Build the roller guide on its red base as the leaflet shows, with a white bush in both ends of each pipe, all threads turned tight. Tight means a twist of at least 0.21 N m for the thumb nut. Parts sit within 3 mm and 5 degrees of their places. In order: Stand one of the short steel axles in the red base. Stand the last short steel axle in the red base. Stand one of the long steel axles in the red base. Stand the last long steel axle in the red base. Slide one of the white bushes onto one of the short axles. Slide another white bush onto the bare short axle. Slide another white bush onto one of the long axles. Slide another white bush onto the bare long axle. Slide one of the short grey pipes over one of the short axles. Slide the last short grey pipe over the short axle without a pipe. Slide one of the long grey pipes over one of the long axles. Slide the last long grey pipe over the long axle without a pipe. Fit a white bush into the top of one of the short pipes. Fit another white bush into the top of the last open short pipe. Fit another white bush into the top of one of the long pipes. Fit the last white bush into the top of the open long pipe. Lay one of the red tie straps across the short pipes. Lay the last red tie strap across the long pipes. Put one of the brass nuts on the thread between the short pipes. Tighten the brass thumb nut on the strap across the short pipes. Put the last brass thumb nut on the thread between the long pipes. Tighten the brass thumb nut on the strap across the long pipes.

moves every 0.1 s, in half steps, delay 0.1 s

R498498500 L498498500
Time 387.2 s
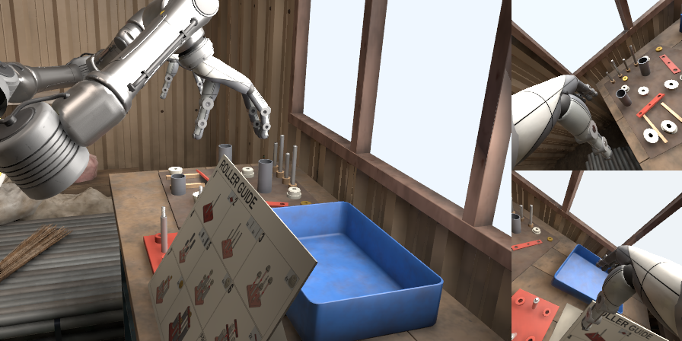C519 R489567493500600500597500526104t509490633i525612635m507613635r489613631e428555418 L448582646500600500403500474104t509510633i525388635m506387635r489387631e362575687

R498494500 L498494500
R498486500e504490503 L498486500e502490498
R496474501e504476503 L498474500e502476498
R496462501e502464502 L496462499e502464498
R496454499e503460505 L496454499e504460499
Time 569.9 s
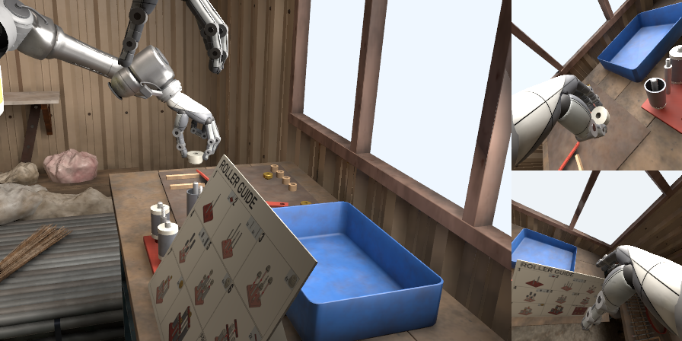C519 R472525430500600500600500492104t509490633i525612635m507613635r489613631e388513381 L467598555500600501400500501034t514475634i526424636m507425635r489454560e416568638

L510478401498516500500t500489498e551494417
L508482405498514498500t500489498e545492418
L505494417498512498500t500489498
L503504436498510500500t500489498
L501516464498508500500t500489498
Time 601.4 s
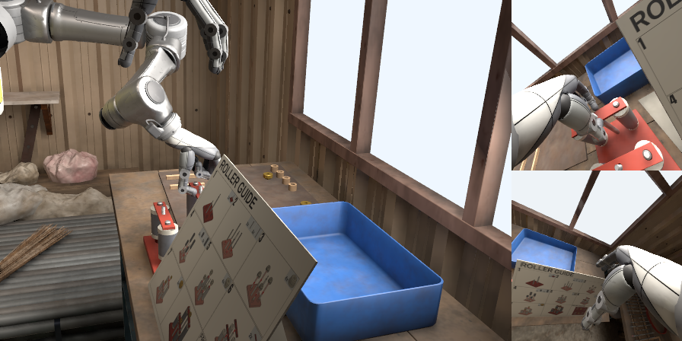C519 R472525430500600500600500492104t509490633i525612635m507613635r489613631e388513381 L475606510504600497406503467010t517468623i518431624m507451568r489454561e444533590

Lt499505500i499494500m500502507r500501506
Lt499507499i499493499m500502508r500501506
Lm500501507r500501506
Lm500500505r500501505
Lt500501500
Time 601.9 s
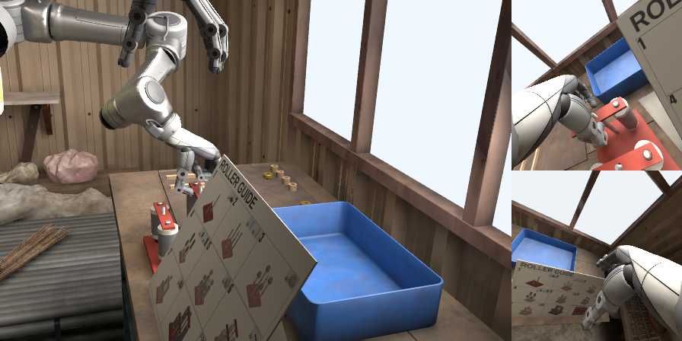C519 R472525430500600500600500492104t509490633i525612635m507613635r489613631e388513381 L475606510504600497406503467020t515475622i517424623m507454578r489456569e444533590

L496490502m500499502
L496478502
L498466502
L498458502
L498460502
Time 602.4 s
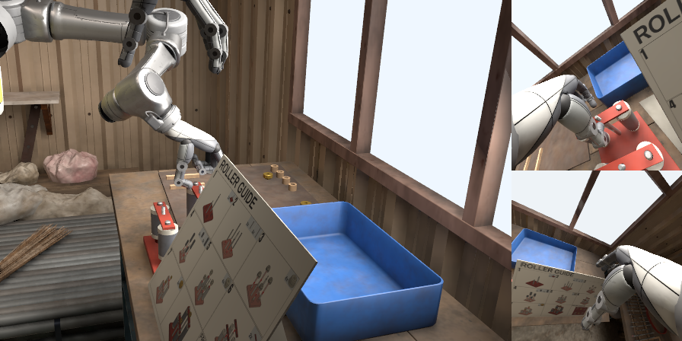C519 R472525430500600500600500492104t509490633i525612635m507613635r489613631e388513381 L475601510504600497406503467021t515475622i517424623m507453580r489456571e444531590

L498470502
L498484502
hold
hold
hold
Le500514498
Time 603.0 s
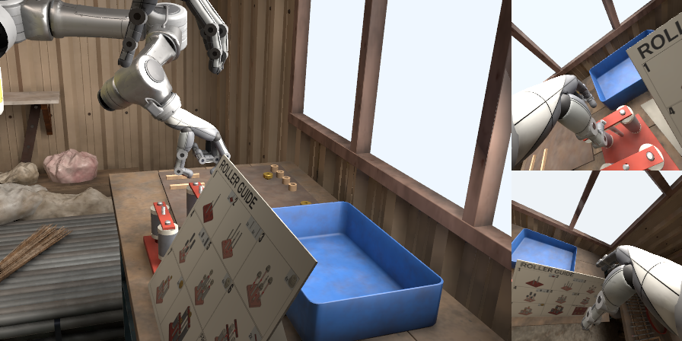C519 R472525430500600500600500492104t509490633i525612635m507613635r489613631e388513381 L475596510504600497406503467021t515475622i517424623m507453580r489456571e444528591

L496498500e498546500
Le493578509
Le488590505
Le484590501
Le484580495
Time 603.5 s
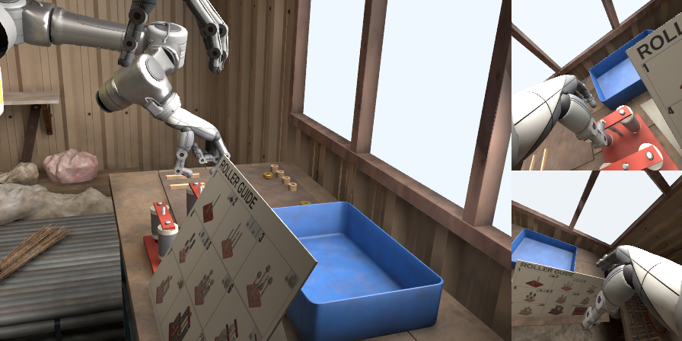C519 R472525430500600500600500492104t509490633i525612635m507613635r489613631e388513381 L475596510503600497406502467021t515475622i517424623m507453580r489456571e443541593

L498500502
hold
L498498502
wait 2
Li500499501
Lt499504504i500494506m499500507
Lt497514511i502481512m498495527
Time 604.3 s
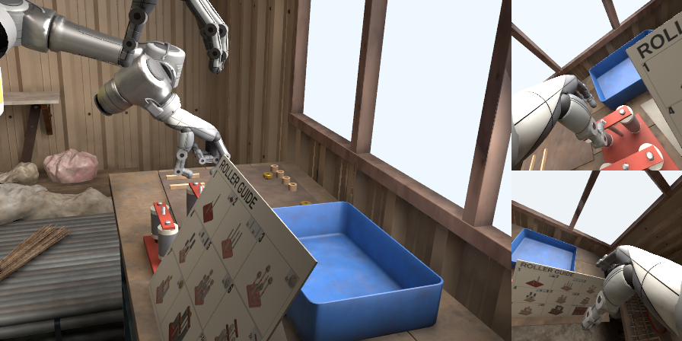C519 R472525430500600500600500492104t509490633i525612635m507613635r489613631e388513381 L475596510504600497406502467021t515475622i517423623m507453580r489456571e440551592

Lt495527512i504472511m499468548
Lt495529506i507476505m502443545
Lt497520500m503439528
Lt499510498i503495499
Lm500485500
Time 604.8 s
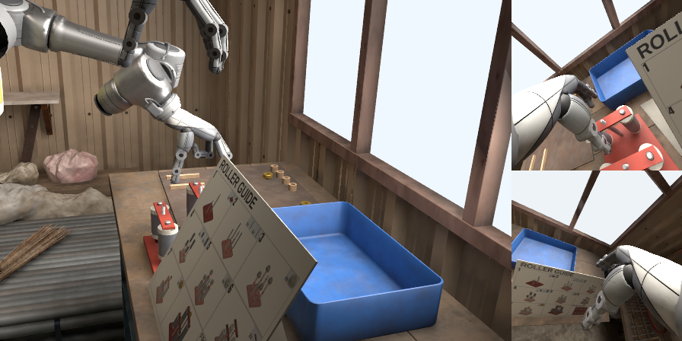C519 R472525430500600500600500492104t509490633i525612635m507613635r489613631e388513381 L475596510504600497406503467093t509507634i524391636m507403635r489456571e440551592

hold
L500496504t500498500i500504500m499504500
L507486511500502500500t501495501i500508501m500508500e505476510
L520482524500504500500t501492500i500510500m500511500e506462526
L540492545500508500500t502490500i500510500m500511500e502466544
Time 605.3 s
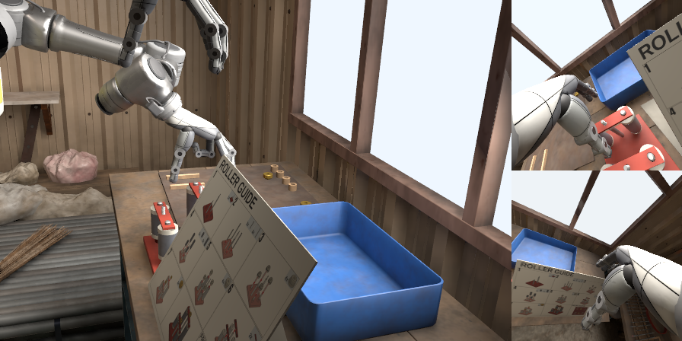C519 R472525430500600500600500492104t509490633i525612635m507613635r489613631e388513381 L476595511504600497406503467099t509507634i525392635m507393635r489456571e441549593

L558506563502512500500t502490500i500510500m500511500
L568516575500516500500t502490500i500510500m500511500
L571524578500516500500t502490500i500510500m500511500e481514566
L571528578500516500500t502489500i500510500m500511500
L573530578500516500500t502489500i500511500m500511500
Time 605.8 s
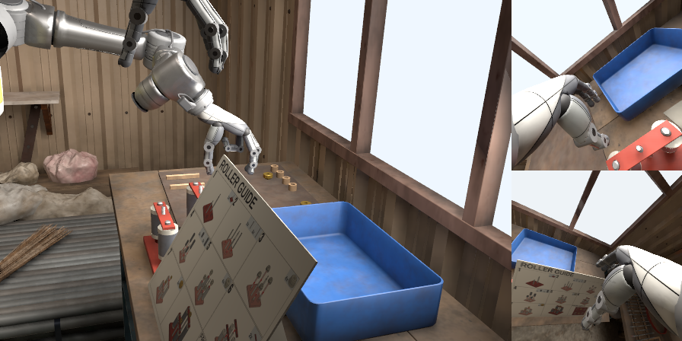C519 R472525430500600500600500492104t509490633i525612635m507613635r489613631e388513381 L491598527503600498402502479066t512492634i525409635m507410635r489456571e439545609

L573532578500516500500t502489500i500511500m500505500
L571532576500516500500t501491500i500505500m500505500
L571532576500516500500t500498500i500504500e488504527
L573532578502514498500t500498500e492500519
L573534576500514498500i500502500
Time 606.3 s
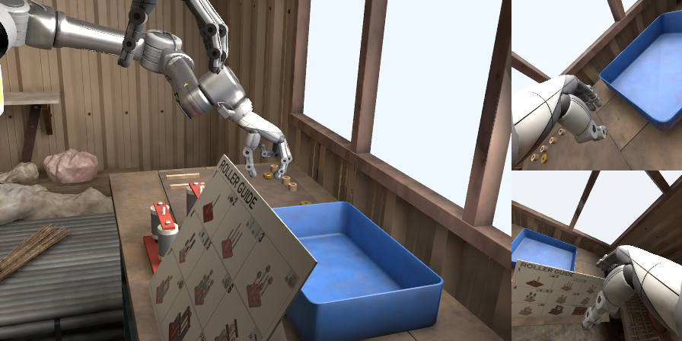C519 R472525430500600500600500492104t509490633i525612635m507613635r489613631e388513381 L514607549501600499400501495040t514478634i525422636m507422635r489456571e434546622

L571536576500516500500t500501500
L568540575500516500500t500499500
L566546571500514498500t500496500i500502500m500503500
L560554563502512498500t500501500i500499500m499500500
L546556550502510498500t500499500i500499500m500499500
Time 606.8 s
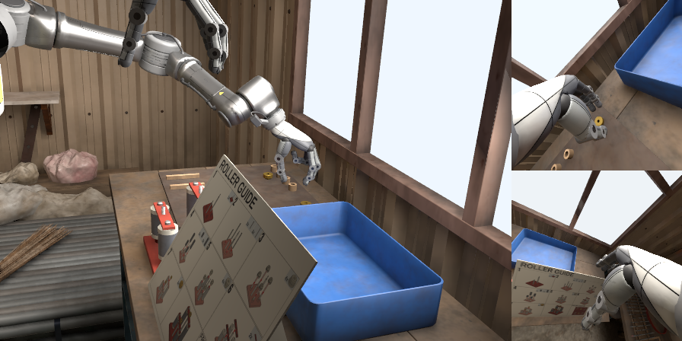C519 R472525430500600500600500492104t509490633i525612635m507613635r489613631e388513381 L531617567500600499400500508038t514477634i525423636m507423635r489456571e434548621

L527550530500506498500
L509536513
L500518504
hold
hold
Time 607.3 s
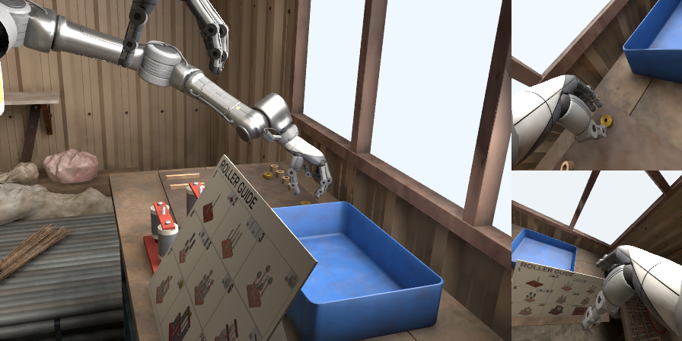C519 R472525430500600500600500492104t509490633i525612635m507613635r489613631e388513381 L539629575500600500401500513038t514476634i525422636m507422635r489456571e435554615

hold
hold
hold
L494498501
hold
hold
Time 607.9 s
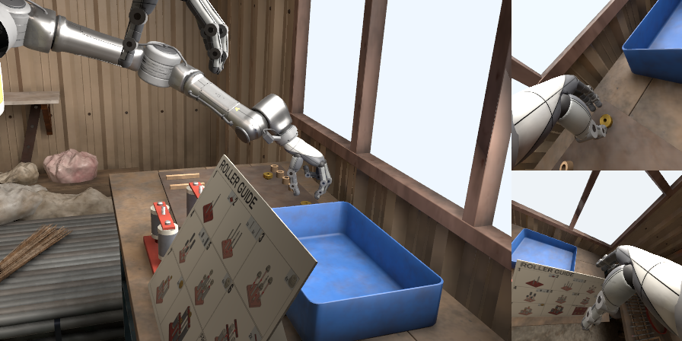C519 R472525430500600500600500492104t509490633i525612635m507613635r489613631e388513381 L538629574501600500401501513038t514476634i525422636m507422635r489456571e435554615

L496512502
L498526502500502500500t500499500i500502500m500502500e506510475
L498532502t501496500i500505500m500505500
L498528500500500500500t501493500i500505500
L494520501t501496500i500505500m500505500
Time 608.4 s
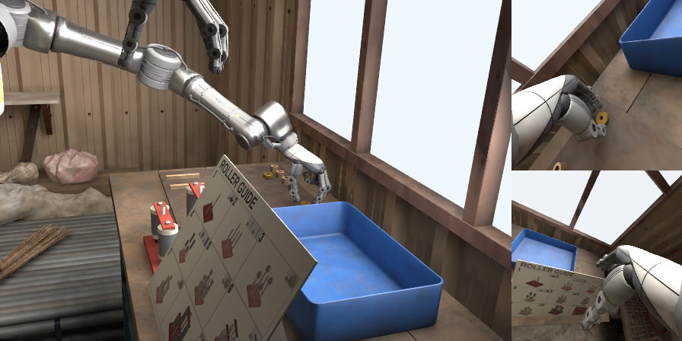C519 R472525430500600500600500492104t509490633i525612635m507613635r489613631e388513381 L539635574500600500401500514030t515473634i525427636m507426635r489456571e435557611

L496506502t500497500i500505500m500505500
Lt500497500i500505500m500505500
L496498500t500501500i500501500m500501500
Lt500496499i500502499m500501499
Lt501490497i499504498m500503498r500500497
L496496502t501487497i499506498m500505498
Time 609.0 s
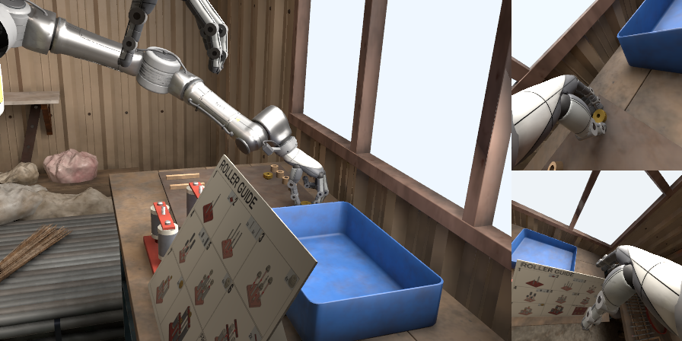C519 R472525430500600500600500492104t509490633i525612635m507613635r489613631e388513381 L539636575500600500401500514025t515472634i526430636m507430635r489456571e435558611

L496482502t501488497r500500497
L494464499t501489497r500500497
L481440490t501489497i499507498m499505498r500500497
L468426479t500489497r500500497
L451426464t500489497r500499497
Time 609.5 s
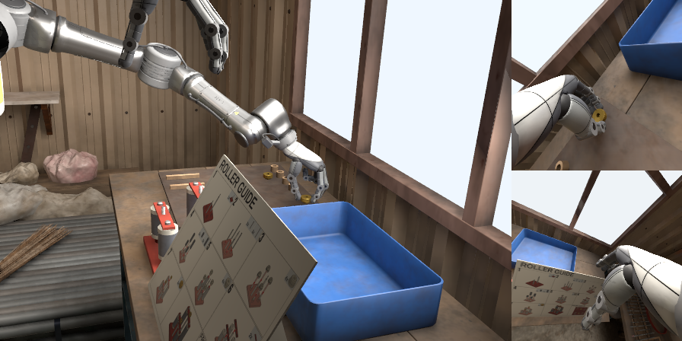C519 R472525430500600500600500492104t509490633i525612635m507613635r489613631e388513381 L537630573500600500401500513023t515469633i525430635m507431635r489456566e434554615

L436434453t500489498r500499497e497464534
L427446444500502502500t500489498r500499497
L423456440t500489498
L420464436t500489497r500499498
L418470435t500489497
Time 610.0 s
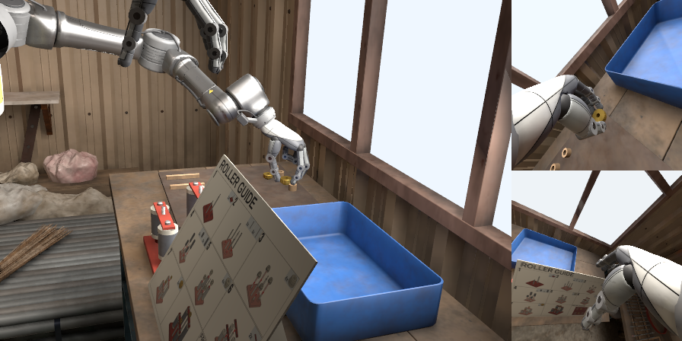C519 R472525430500600500600500492104t509490633i525612635m507613635r489613631e388513381 L521613560501600500401501514023t515469634i525430635m506431635r489455561e432546626

L418472435t500489497r499499499
L418472437500502502500t500489497e505494492
L418470437t500489497e509492485
L418472435t500489497e512496477
L418472435t500489497e514498473
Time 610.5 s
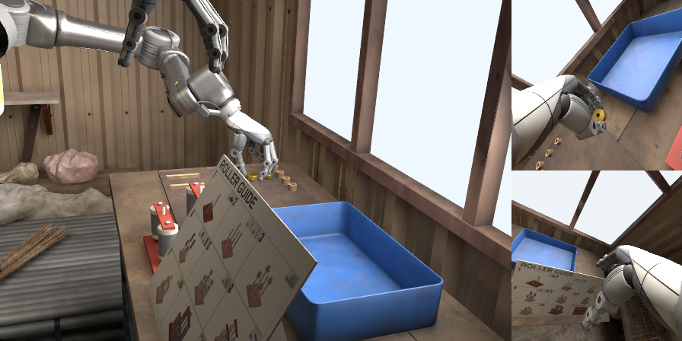C519 R472525430500600500600500492104t509490633i525612635m507613635r489613631e388513381 L500605542501600500401501515023t515469634i525430635m506431635r488454560e432545626

L418472435500502502500t500489497e515498467
L420470434t500489497e517496462
L418472433t500489497e518498456
L418476435t499489497e520498448
L418480435500502502500t499489497m501504499
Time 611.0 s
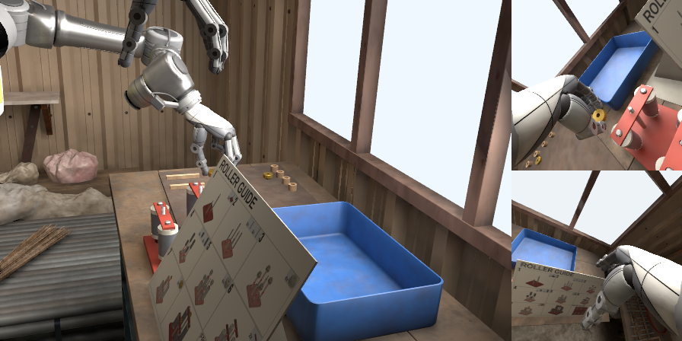C519 R472525430500600500600500492104t509490633i525612635m507613635r489613631e388513381 L478598524501600500401501515023t515469634i525430635m506431635r488454560e436544617

L418490435t499489497
L423504438t499489497
L438526451t499489497
L455544466500502500500t499489497
L475544484t499489497e496528480
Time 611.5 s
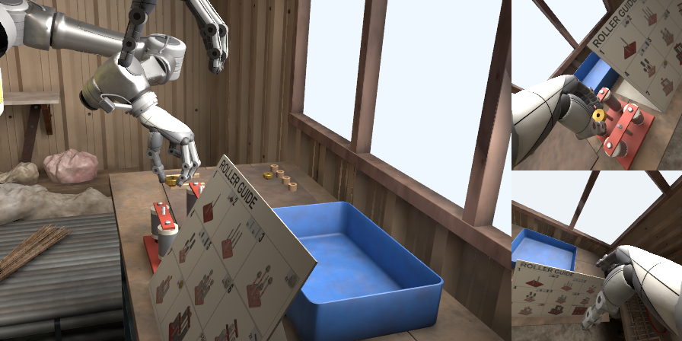C519 R472525430500600500600500492104t509490633i525612635m507613635r489613631e388513381 L458598507500600500401500516023t515469634i526430635m507431635r488454560e440549601

L490536497t499489497e495520492
L496520502t499489497e496514498
Lt499489497e498506500
Lt499489497
Lt499489497i499506499
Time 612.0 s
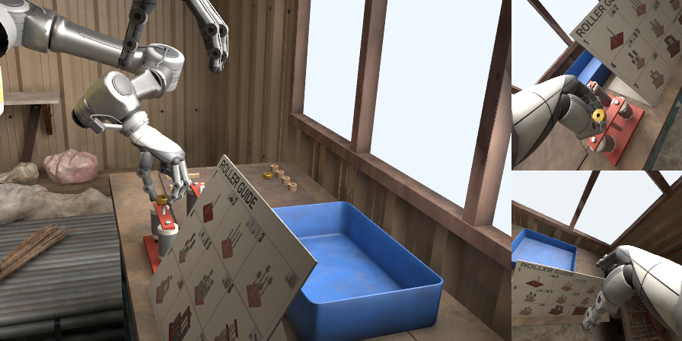C519 R472525430500600500600500492104t509490633i525612635m507613635r489613631e388513381 L455606505500600500401500517023t515469634i526430635m507431635r488454560e439554599

Lt499489497
Lt499489497
L500498502t499489497i499507498
L500496504t499489497
Lt499489497
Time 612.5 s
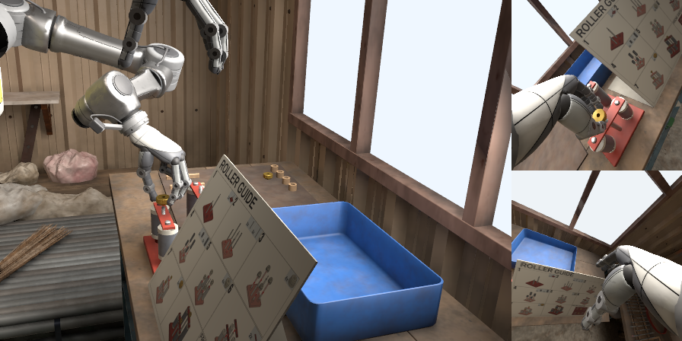C519 R472525430500600500600500492104t509490633i525612635m507613635r489613631e388513381 L455606505500600500401500517023t515469634i526430636m507430635r488454560e439554599

L498498502t499489497
Lt499489497
Lt499489497
L496500502t499489497
L496504502498500500500t499489497
L496508504t499489497
L498508504498498500500t499489497
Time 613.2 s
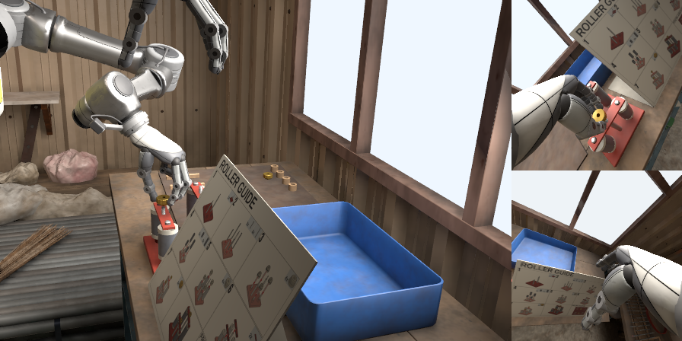C519 R472525430500600500600500492104t509490633i525612635m507613635r489613631e388513381 L455607505500600500401500517023t515469634i526430635m507430635r488454560e439554599

L498508502t499489497
L496508500t499489497
L496510502t499489497
L498510502t499489497
L498506502t499489497
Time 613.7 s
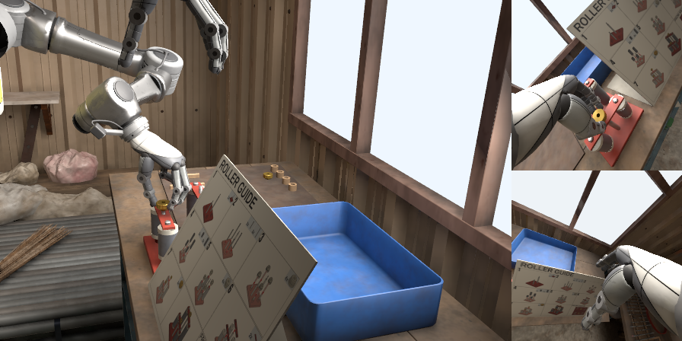C519 R472525430500600500600500492104t509490633i525612635m507613635r489613631e388513381 L455610505500600499401500516023t515469634i526430635m507431635r488454560e438557599

Lt499489497
Lt499489497
Lt499489497
Lt499489497
L498498502500524500500t499489497e502482520
L498498502500564500500t499489497
L498498502500592500500t499488497
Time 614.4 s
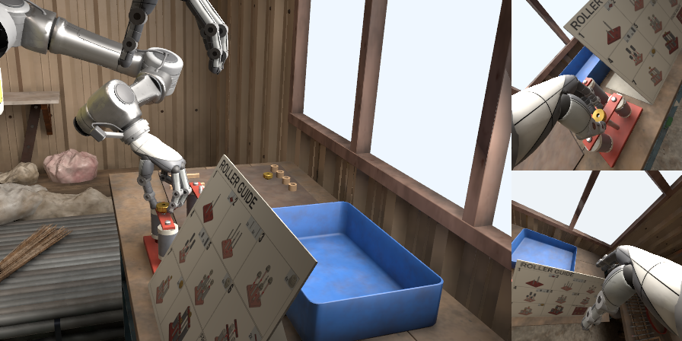C519 R472525430500600500600500492104t509490633i525612635m507613635r489613631e388513381 L455611505500600500404500529023t515469634i526431635m507431635r488454560e438554605

L498498502498602502500t499488497e499436564
L498498502498604502500t499489497
L496500502498604502500t499489497
L496498502498592502500t499489497e517384485
L496496502498570502500t499489497
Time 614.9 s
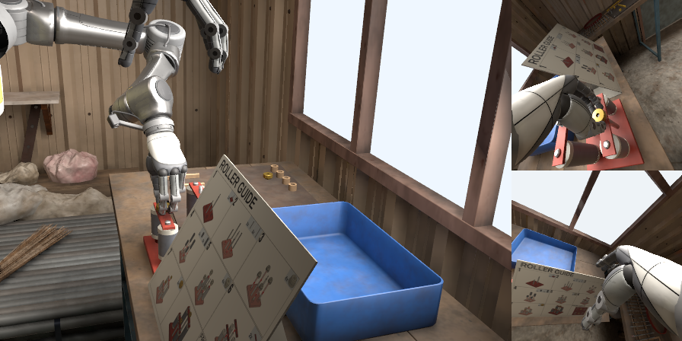C519 R472525430500600500600500492104t509490633i525612635m507613635r489613631e388513381 L455611505499600501459498591022t515469634i526430635m507430635r488454560e439537613

L496498502498554502500t499489497
L500498502498548500500t499489497e509412441
L500498502500548498500t499489497e507486465
L498498502502558498500t499489497e506572498
L496496502500568502500t499489497e502608504
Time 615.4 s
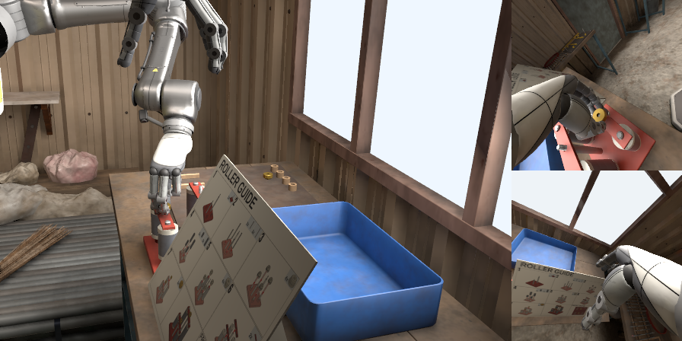C519 R472525430500600500600500492104t509490633i525612635m507613635r489613631e388513381 L456611505500600501513500599022t515469634i526430635m507431635r488454560e442516603

L498498504500578504500t499489497
L496498502502592502500t499489497
L496496500502600500500t499490497
L496496502500602500500t499490497e507526397
L496498502500584500500t499494499i499504499m500503499
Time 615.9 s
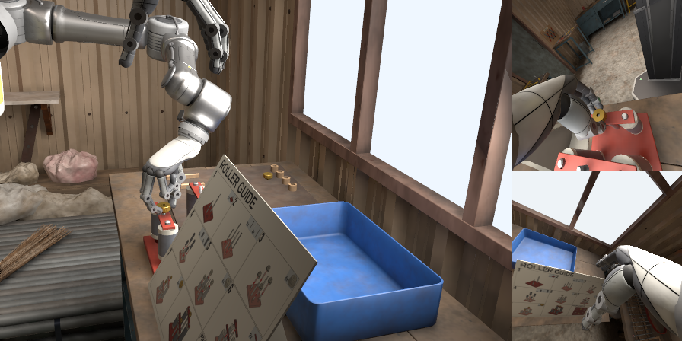C519 R472525430500600500600500492104t509490633i525612635m507613635r489613631e388513381 L456611505500600501578500562022t515469634i526430635m507430635r488454560e443536594

L498496504502542500500t500499500i500500499m500499500
L498496504504490500500t500499500i500499500
L498498504504436500500t500500499i500499500m500498500e498494552
L500498504502402500500i500499501
L501498506500390498500t500501500i500499500m500498500e492470593
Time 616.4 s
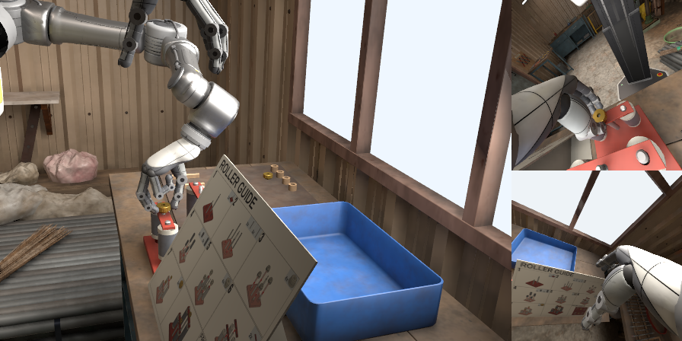C519 R472525430500600500600500492104t509490633i525612635m507613635r489613631e388513381 L455611505500600502587499549026t515471634i526429635m507429635r488454560e443536589

L499498506498398498500i500498500m500498500e490452577
L496496502498420500500e495436541
L498498502498436500500
L500500502498442498500i500499500m500499500r500501502
L494500502498444500500r500501506e494498525
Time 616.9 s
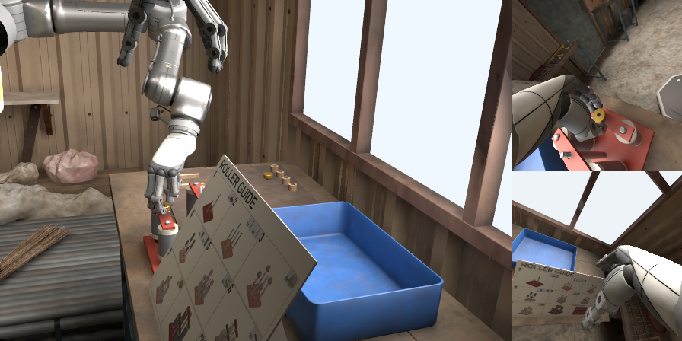C519 R472525430500600500600500492104t509490633i525612635m507613635r489613631e388512381 L456611505499600502522498597029t515472634i526426636m507427635r488454560e442522604

Re506506503 L490498503498442500500t500501500e486580553
L494498502498438498500r501501506e479630560
L500498504498432498500r501501505
L498500502500416498500r501501504
L498500500500398498500r500501503
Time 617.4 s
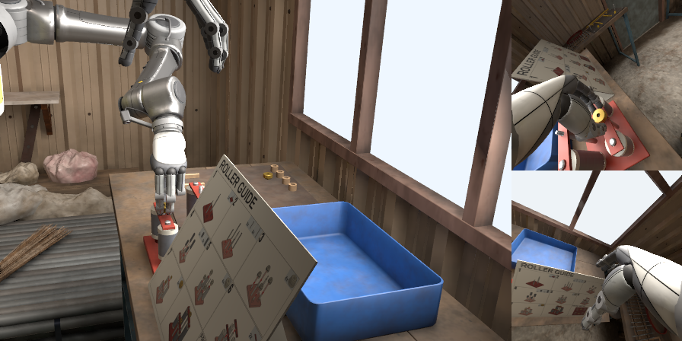C519 R472525431500600500600500492104t509490633i525612635m507613635r489613631e388512381 L455611506498600500466499594031t515473634i526426636m507426635r489456568e438539615

L500498500500388496500
L500498500500388496500t500499500i500503500m500502500e498572428
L498498500502388498500t501496500i500506500m500505500
L498498502502396498500
L496496502502434498500t499500500i500501500m499500500
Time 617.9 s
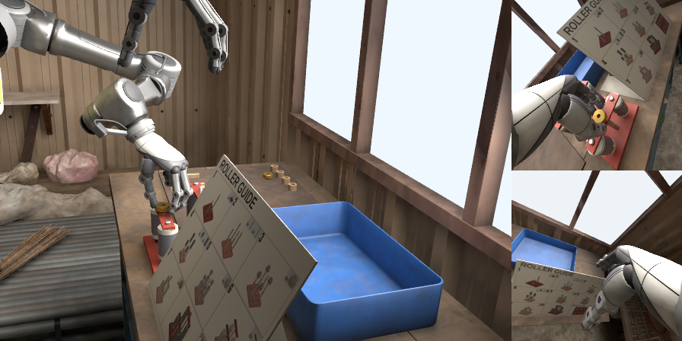C519 R472525430500600500600500492104t509490633i525612635m507613635r489613631e388513381 L456611505498600498403499523028t515472634i526428636m507428635r489457571e436562602

Lt500496499i499501499m499500499r500500499
Lt501491498i499504498m500503498r500500497
L498498504502500498500t501490497
Lt500495499i500502500m500501500r500500497
L500498502502508500500t500493499i499503500m500502500r500500497
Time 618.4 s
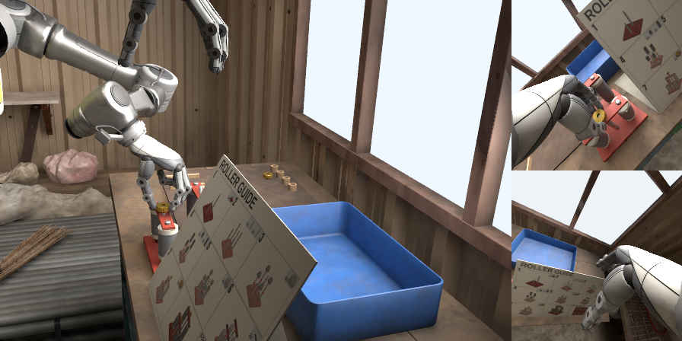C519 R472525430500600500600500492104t509490633i525612635m507613635r489613631e388512381 L455611505500600498400500494024t515470634i526430635m507430634r489457569e435567594

L500498502500546500500t500493498r500500497e508468542
L500498502500586500500t500491498i499505499m500503499r500500497
L498498504498608500500t501490498m500504499r500499497e504438590
L498498504498612500500t501489497i500506498r500499497
L498498504498612502500t501488497r500499497
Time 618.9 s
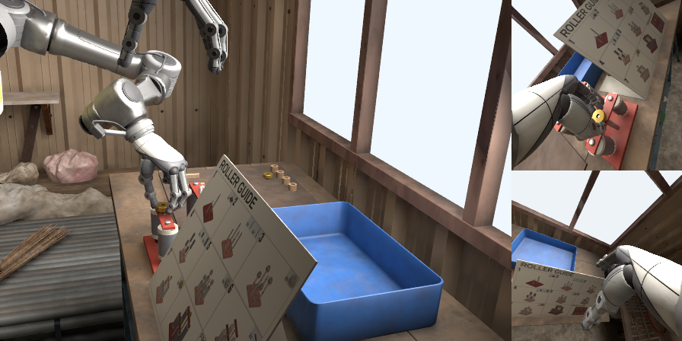C519 R472525430500600500600500492104t509490633i525612635m507613635r489613631e388513381 L455611505499600500411499546024t515471634i525431635m507431635r489456564e436557607

L498498504498610502500t500489497m500504498r500499498
L498498502496594502500t500490498e518392504
L498498502496578502500t500490498r500498499
Re504502502 L500496504498572502500t500490498e520390454
Re504502502 L502496504500568500500t500490498e516426450
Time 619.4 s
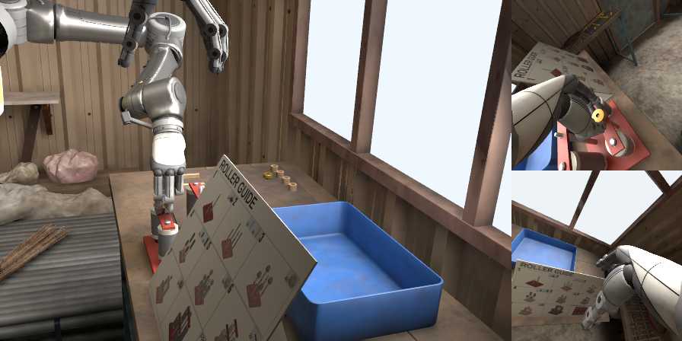C519 R472525430500600500600500492104t509490633i525612635m507613635r489613631e388513381 L455611505499600501483499599023t515469634i526431635m507430634r489454561e440532613

Re504502502 L502496502500564500500t500491498m499505499e509502467
L498496502498566500500t500491498i498508498e503562484
L498498502498576502500t500491498
L498498502500592502500t500491498
L496498500500606502500t500492498
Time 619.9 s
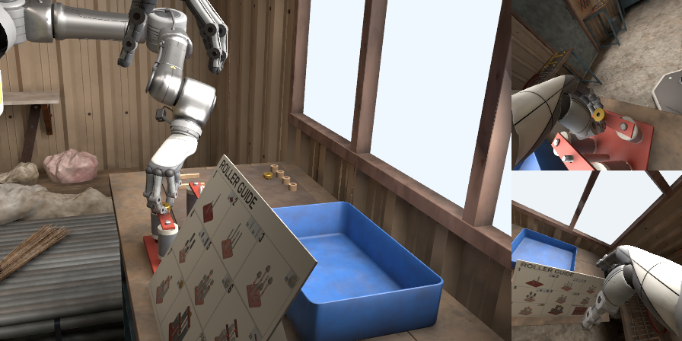C519 R472525431500600500600500492104t509490633i525612635m507613635r489613631e388512381 L456611506500600501553499585022t516468634i526429636m506430635r489453560e442536600

L496498500500612502500t500492498
L496498502500592500500t500496499i499505499m500503499e506510399
L496498502502546500500t500499500i500501500m500501500
L496498504502492500500t500499500i500499500m500499500
L496498504502438500500t500500499i500499500m500498500
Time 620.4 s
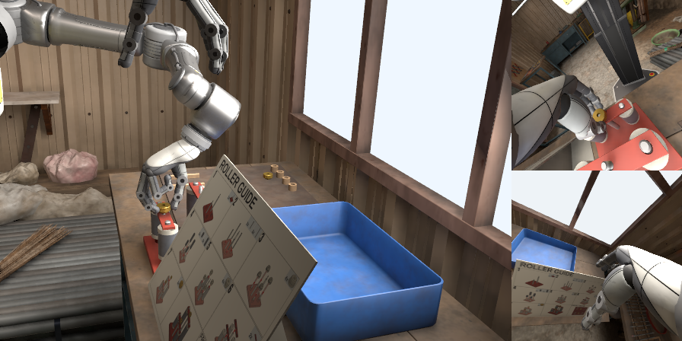C519 R472525430500600500600500492104t509490633i525612635m507613635r489613631e388512381 L456611505500600501595500531024t515469634i526429636m506430635r489453560e443539585

L498498504500402500500t500500499i500498500e495492587
L498498504500390500500i500498500m500499500
L498498502498396498500t500502500i500497500m500498500e491458579
L498498500498412498500e494440549
Re508506503 L498496500496424500500
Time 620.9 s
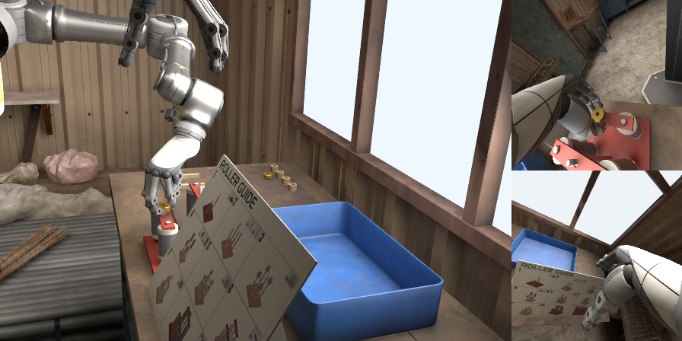C519 R472525431500600500600500492104t509490633i525612635m507613635r489613631e388512381 L456611506500600502545498589028t515470633i526426636m506427635r489453560e442533604

Re508508503 L494498501496430500500r500502505e491490535
L492500503498430500500t500501501i500501500m501500500e482572550
L492498503498426498500r500501506e472628551
L496498502498418498500r500501505e468634531
L498498500498404498500r500501505
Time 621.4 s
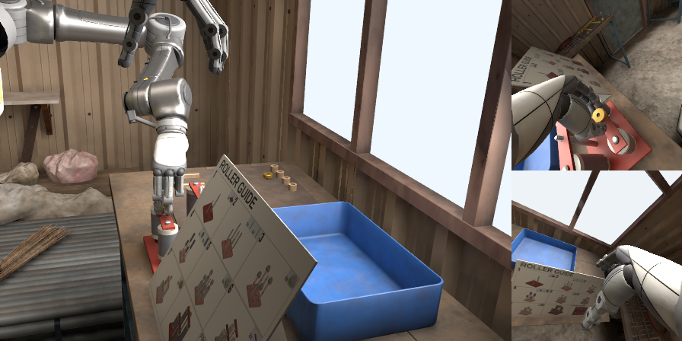C519 R472525430500600500600500492104t509490633i525612635m507613635r489613631e388513381 L455611506498600502478498598031t515472634i526425636m507426635r489455566e438539615

L498498498498392496500
L498498498500388496500t500501500e489586441
L498498500500388498500t501497500i500505499m500503500r500500501
L498498500500388498500t501495500i500507499m500505500e496560400
L496498500502406498500t500499500i500506500
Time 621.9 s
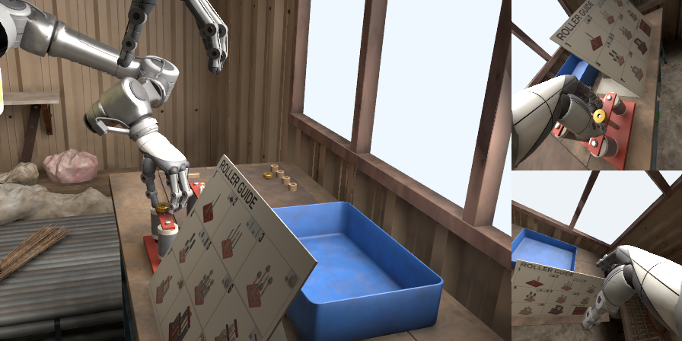C519 R472525430500600500600500492104t509490633i525612635m507613635r489613631e388512381 L456611505498600499407499537030t515473634i526426636m507427635r489456571e433565605

L496496500502448498500t500497499i499500500m500500499
Lt501492498i499501499m500501499r500500499
Lt501487496i499504498m500503498r500500497
Lt501486497m500504499
L500498502502518500500t501487497i499506499m500505499r500500497
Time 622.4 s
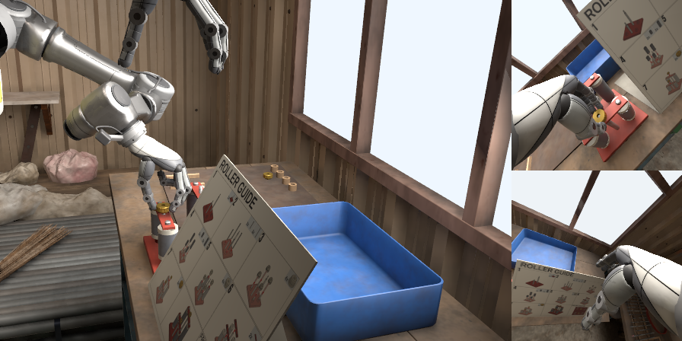C519 R472525430500600500600500492104t509490633i525612635m507613635r489613631e388512381 L455611505499600498400499494024t515470634i525430635m507430634r489456570e432572593

L500498502502560500500t501488497r500500497
L500498502500596500500t501488497m500504499r500500497e510446592
L498498502498610500500t501487497r500500497
L498498502498612500500t501487497r500499497e507426580
L498498502498612502500t500487497r500499497
